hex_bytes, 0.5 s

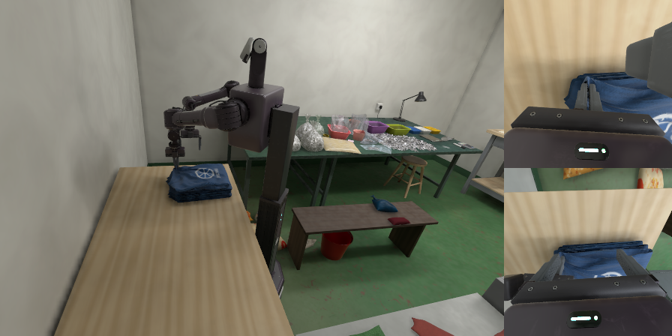R -330 679 1499, 5 99 -16, 95 0 32, 108. L -397 763 1406, 3 100 1, 98 -3 18, 3. Base. Camera 852, 4 46 89, 100 -9 0

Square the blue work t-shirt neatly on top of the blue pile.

7FD8027FF80080080004F80C7DA8577FE7F67FEDEF800800800
